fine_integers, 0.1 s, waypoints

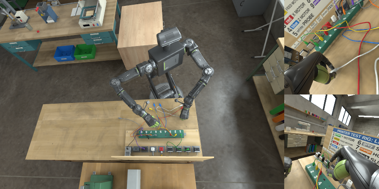R 498 -381 225, 41 45 -79, 89 0 47, 13, tips 15 27 124, 15 67 125, 6 43 74, -10 40 66, -21 39 60. L 511 -143 24, 0 0 -100, -65 76 0, 0, tips 15 -35 124, 16 -56 125, 6 -44 68, -9 -40 61, -21 -40 55. Base. Camera 820 -507 1492, -45 9 -89, 48 87 -15
49762,-38083,22483,19665,22163,10174,1300,1484,2708,12421,1516,6700,12533,620,4315,7412,-974,4041,6622,-2101,3941,5958,51074,-14267,2411,-10962,29413,-43,0,1484,-3528,12373,1610,-5587,12494,644,-4397,6837,-948,-4010,6069,-2094,-3955,5486,0,0,0

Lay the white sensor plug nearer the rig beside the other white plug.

49729,-38119,22528,19676,22171,10126,1277,1414,2618,12430,1491,6694,12493,612,4330,7439,-978,4036,6538,-2076,3944,5970,50953,-14315,4748,-11054,29296,2,0,1685,-4928,11973,1791,-4380,12008,648,-4405,6400,-949,-4061,5800,-2075,-3959,5353,-14,-5,0
